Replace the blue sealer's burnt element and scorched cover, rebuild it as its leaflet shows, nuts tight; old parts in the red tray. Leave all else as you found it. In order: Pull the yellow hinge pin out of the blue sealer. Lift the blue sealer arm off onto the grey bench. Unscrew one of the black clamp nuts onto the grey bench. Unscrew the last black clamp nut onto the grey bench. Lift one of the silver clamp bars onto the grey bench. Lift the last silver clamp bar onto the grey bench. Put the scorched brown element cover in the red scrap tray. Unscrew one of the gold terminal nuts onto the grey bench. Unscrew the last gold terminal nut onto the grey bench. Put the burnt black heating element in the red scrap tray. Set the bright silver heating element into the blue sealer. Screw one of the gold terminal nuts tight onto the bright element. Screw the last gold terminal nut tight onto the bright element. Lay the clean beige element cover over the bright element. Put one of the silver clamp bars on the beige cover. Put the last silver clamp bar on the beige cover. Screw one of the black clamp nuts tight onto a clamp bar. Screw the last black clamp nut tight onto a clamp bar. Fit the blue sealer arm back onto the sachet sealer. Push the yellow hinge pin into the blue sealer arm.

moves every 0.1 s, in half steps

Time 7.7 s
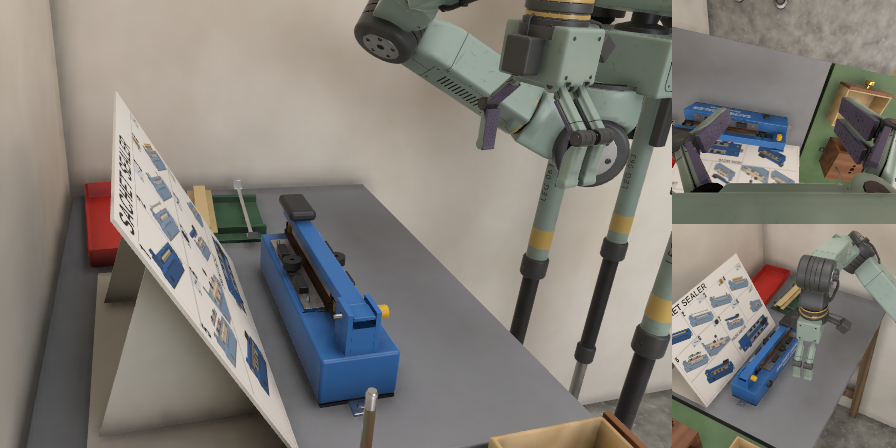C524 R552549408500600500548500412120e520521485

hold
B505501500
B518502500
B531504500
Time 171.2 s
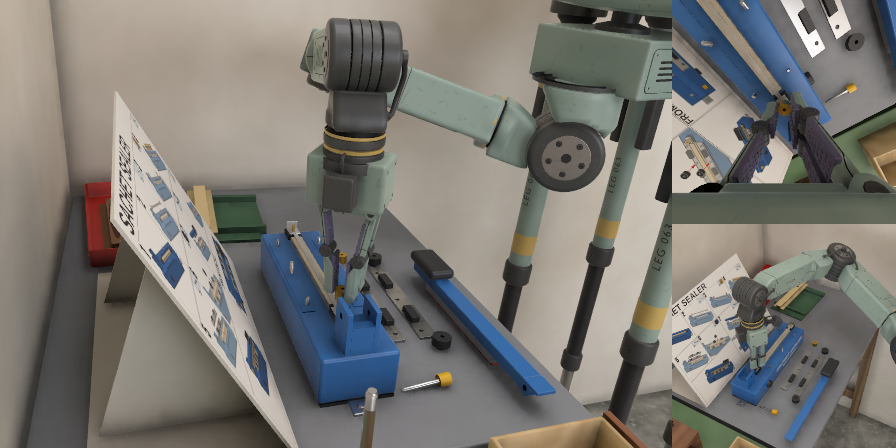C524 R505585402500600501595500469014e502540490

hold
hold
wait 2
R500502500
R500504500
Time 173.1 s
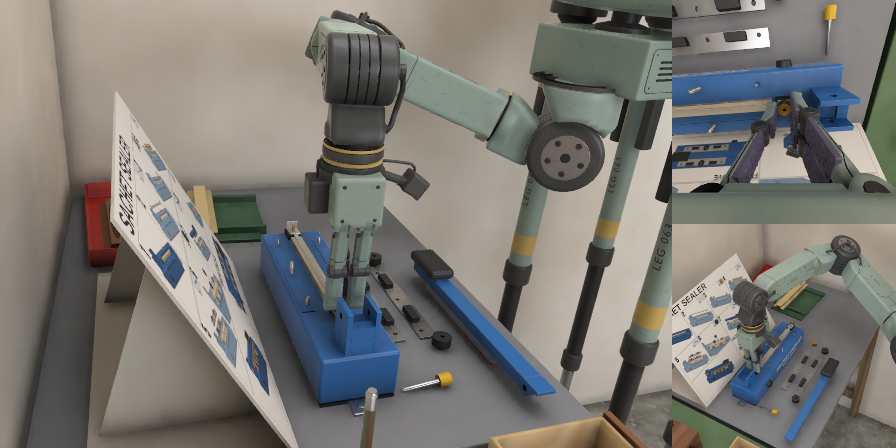C524 R505587402500600500522500403014e505533492

R500500500501620501500e504488502
R500500500500620500500e503492500
R500500500500622500500e500500500
R500500500501618501500e500500500
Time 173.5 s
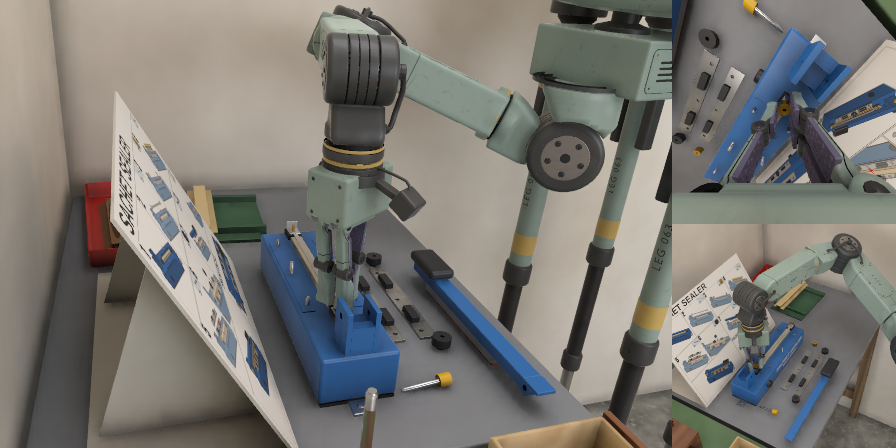C524 R505587402500600500431500428014e505531492

R500500500501622501500e497506500
R500500500500622503500
R499500501499618501500e500502503
R499500501500620500500e500502500
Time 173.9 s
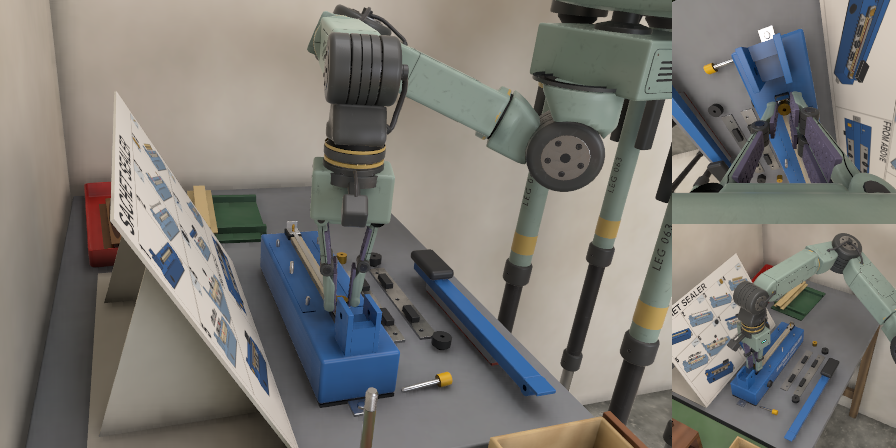C524 R505587402500600500400500509014e505531492

R499500501500620500500e497508497
R500500500501622501500
R500500500501620501500e499502499
R499500501501622501500e500500500
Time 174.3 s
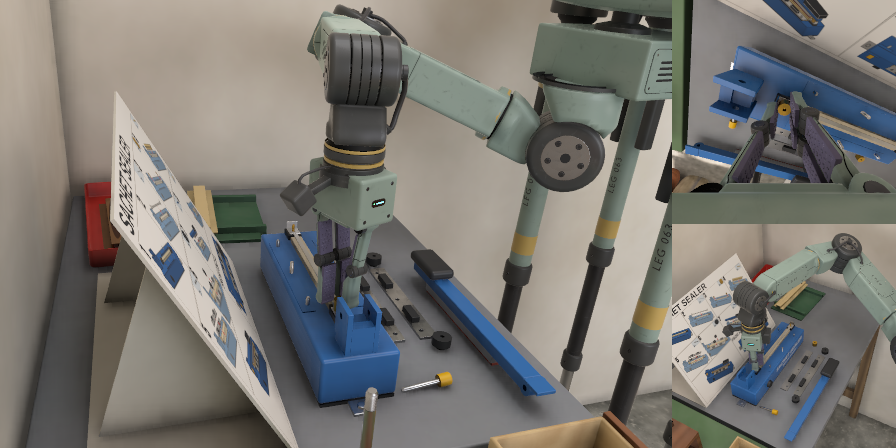C524 R505587402500600500435500576014e505531492

R499500501500622500500e500500500
R499500501500620500500e500500500
R500500500500620500500e500502500
R500500500500622500500e499504499
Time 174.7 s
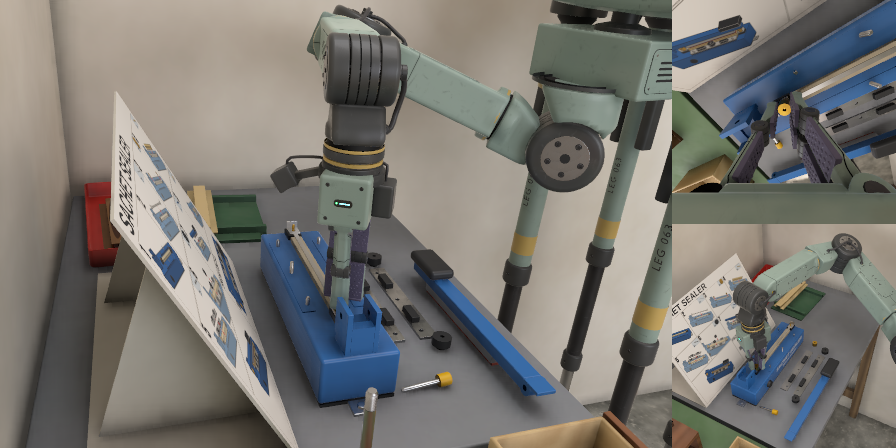C524 R505588402500600500531500595014e505531492

R501500501500622500500
R501500501500610500500
R501500501500570500500
R500500500501526499500
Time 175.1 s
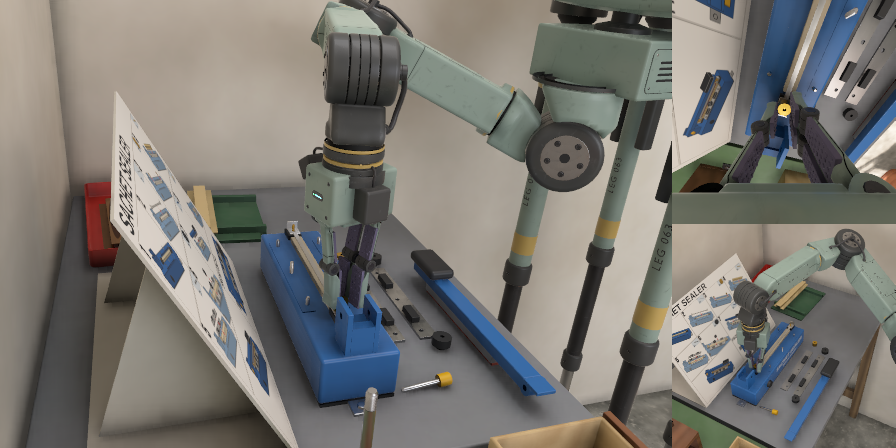C524 R505588402500600500582501558014e507527492

hold
hold
R501496501500452500510e492520500
R501494501500402500508
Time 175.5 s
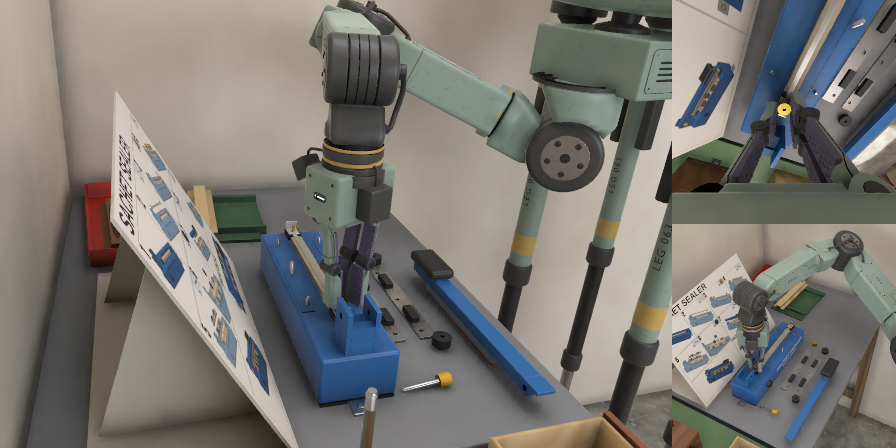C524 R505587402500600500566500575017e506529492

R501494501500384500500
R500498500500386500500
R499500499500388500500
R500500500500384500500
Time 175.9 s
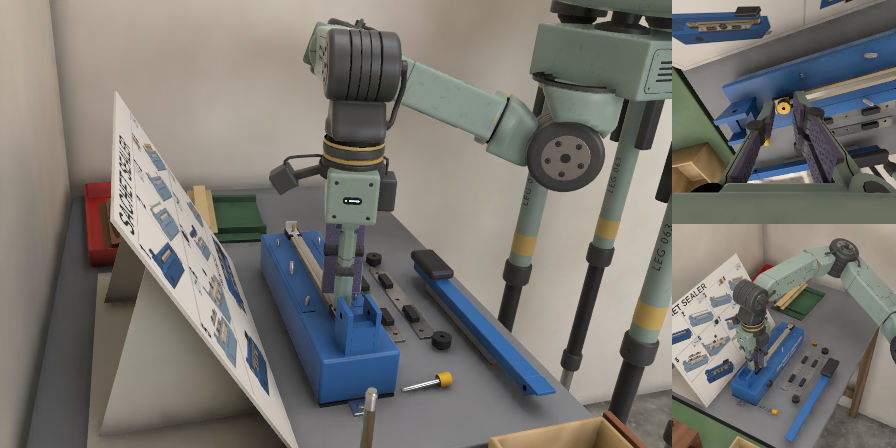C524 R505586402500600500487500599023e504536492

R500500500500386500500e489536491
R501500499500386500500
R501500499500384500500e499504499
R500500500500386500500
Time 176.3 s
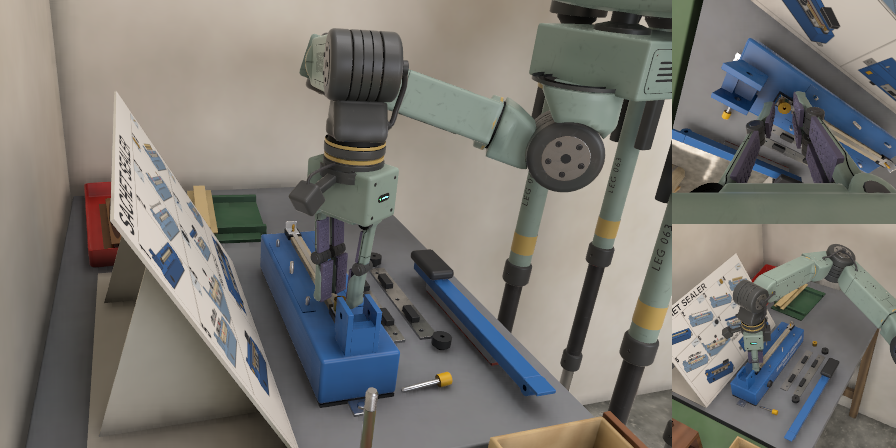C524 R505586402500600500417500556023e502541491

R499500501500388500500e500500500
R500502500501386499500e501494501
R500500500501386499500
R500498500499386499500e503492503
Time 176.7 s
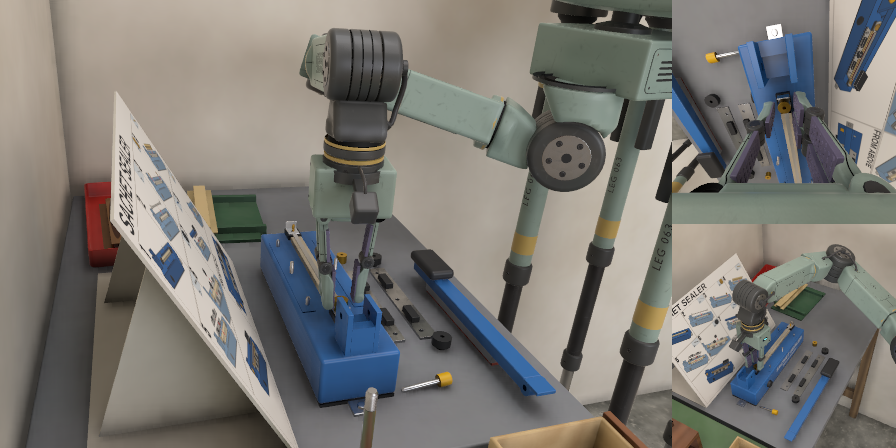C524 R505586402500600500403500475022e502541490

R500500500499386499500
R501498501500388500500
R501500499500386500500e501494499
R500500500500386500500
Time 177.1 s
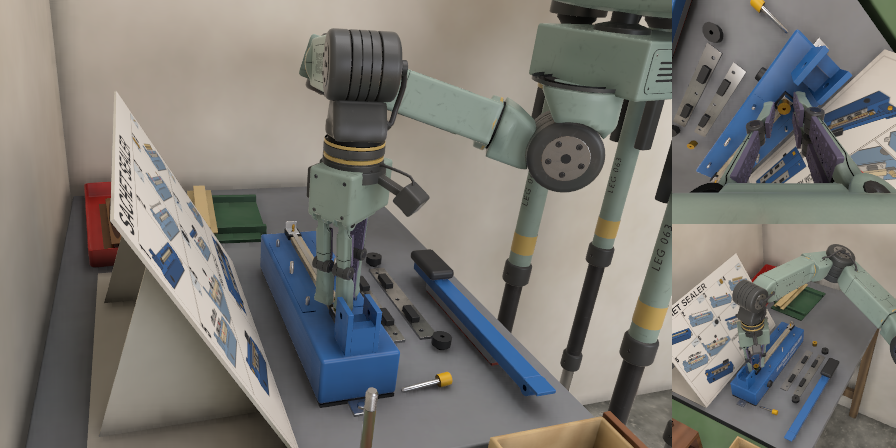C524 R505586402500600500454500411023e502541491

R499498501500386500500e501496501
R499500499499384499500e501494501
R500500500500388500500
R500498500500384500500e500500500
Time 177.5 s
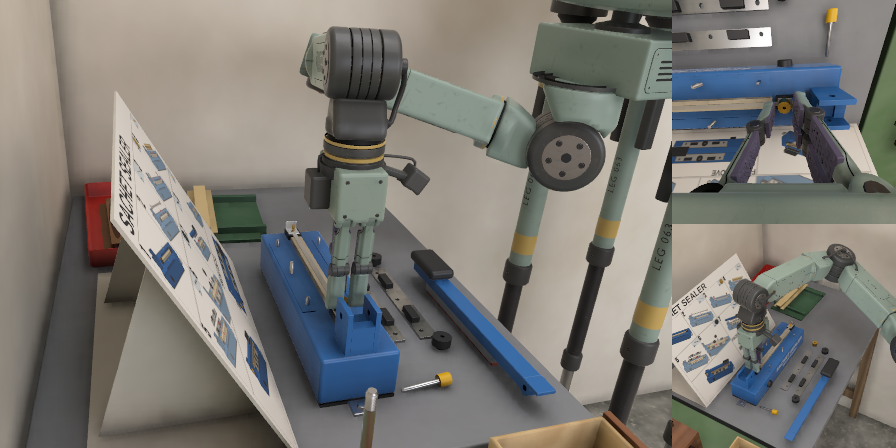C524 R505586402500600500536500407023e502541491

R500500500500384500500e501496499
R500500500500384500500
R500500500500386500500
R500500500500396500500
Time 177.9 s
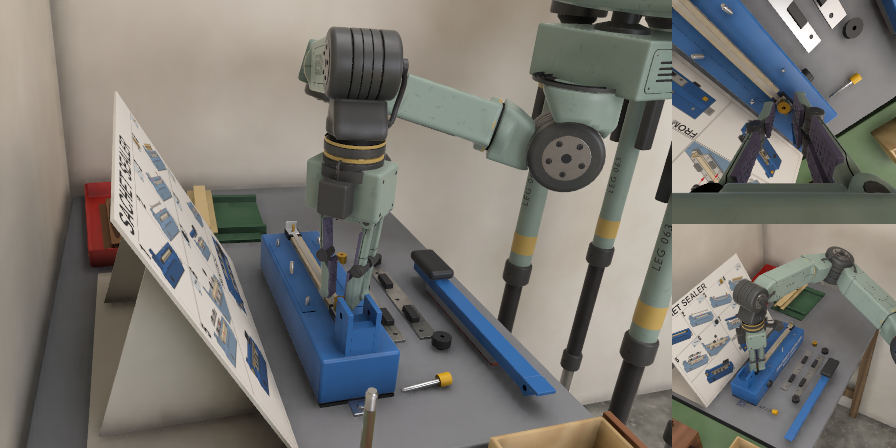C524 R505586402500600500594500465023e502543490

R500500500500432500500
R500500500500476500500
hold
hold
R500500500500500500490
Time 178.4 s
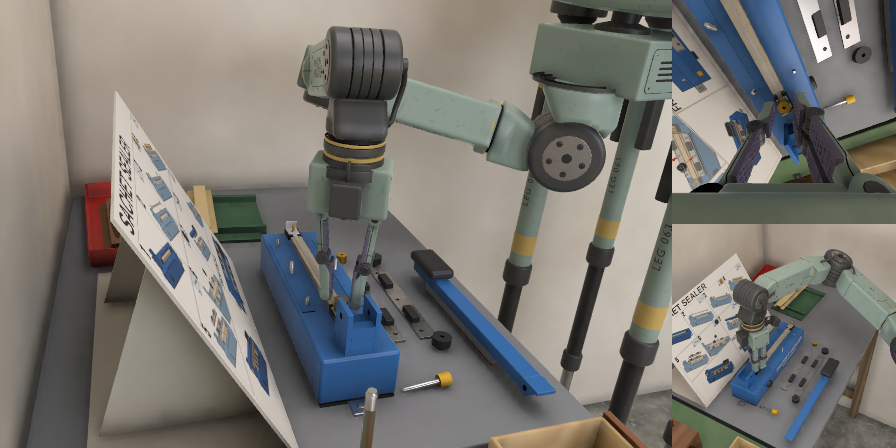C524 R505586402500600500599500485023e501545490

hold
hold
hold
R500502500
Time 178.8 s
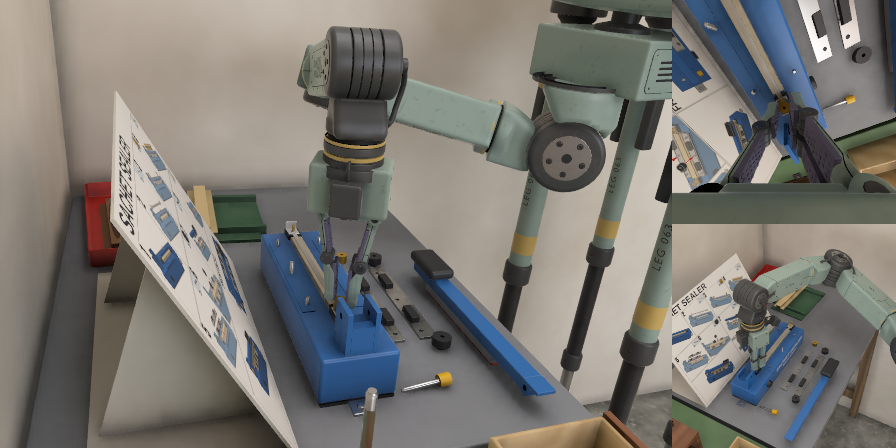C524 R505586402500600500599500485013e501545490

R500508500
R500514500500510500500
R500512500500550500500
R500512500501592499500
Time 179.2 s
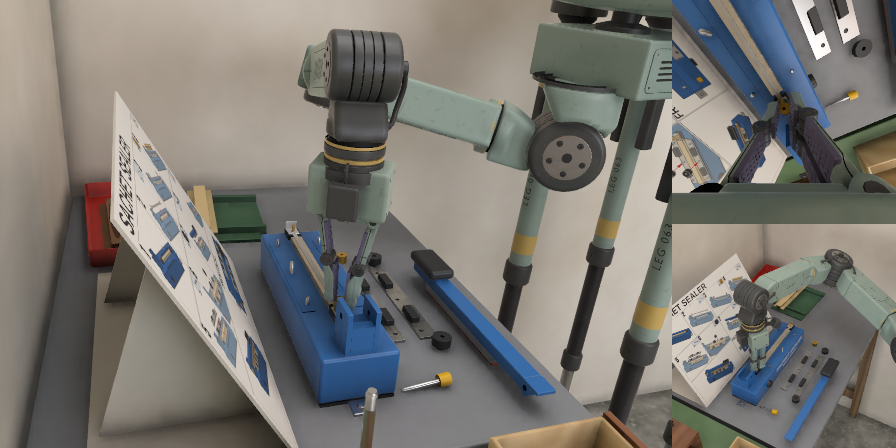C524 R505587402499600500597500478012e501545490

R500512500501614499500
R500512500500620500500
R500512500500622500500e511464509
R500512500500620500500
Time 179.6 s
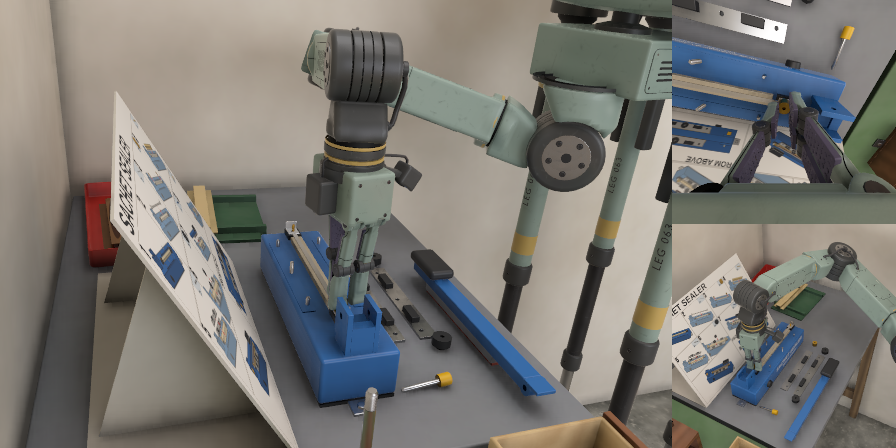C524 R505587402500600500540500409012e503538491

R500512500501622499500
R500512500500620500500
R500512500500622500500e507480504
R500512500500622500500e501496501
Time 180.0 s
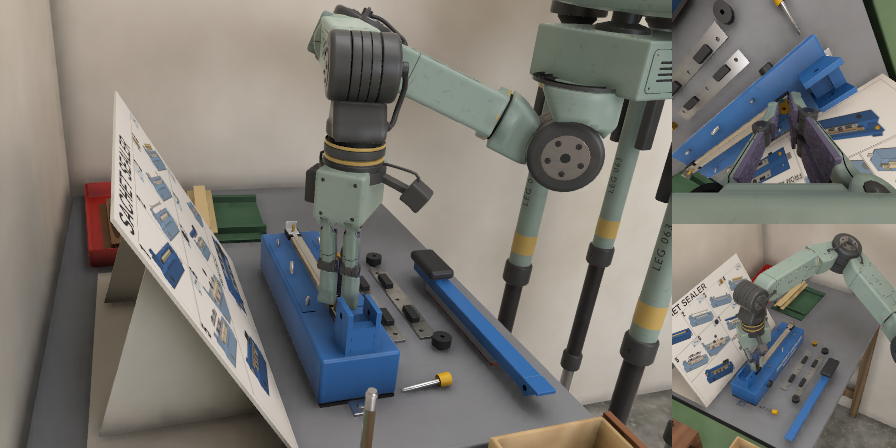C524 R505587402500600500466500406012e505531492

R500512500500622500500e499506501
R500512500500620500500e497510500
R500512500500622500500e500500500
R500512500501622499500e497506500
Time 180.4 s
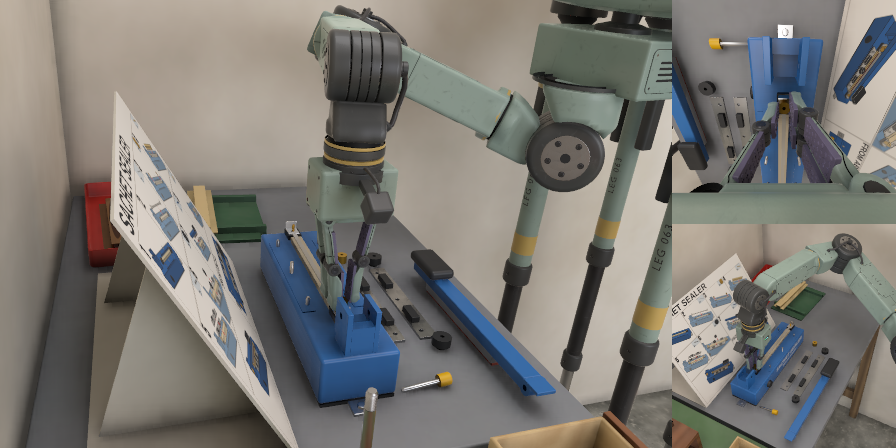C524 R505587402500600500402500478012e505531492

R500512500501620499500e500498500
R500512500500618500500e497508500
R500512500501622501500e500502500
R500512500500620500500e499504499
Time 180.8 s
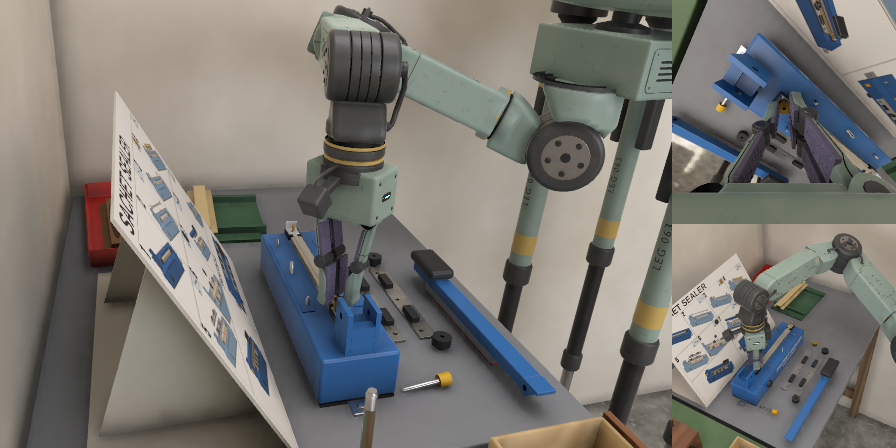C524 R505587402500600500421500561013e505531492

R500512500501620499500e500500500
R500512500501622499500e496510498
R500512500503622500500e496510498
R500512500501620501500e500500500
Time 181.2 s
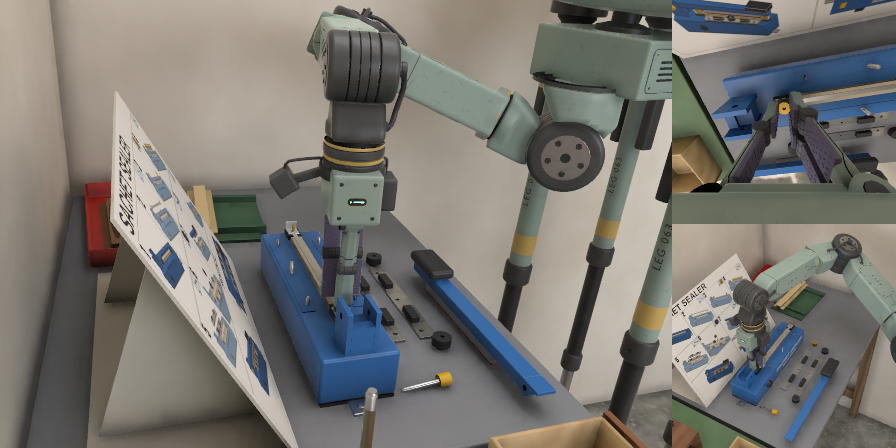C524 R505587402500600500497500600013e505532492

R500512500500620500500e499504501
R500512500501622499500e501496501
R500512500501620499500e508478500
R500512500501614499500e508480500
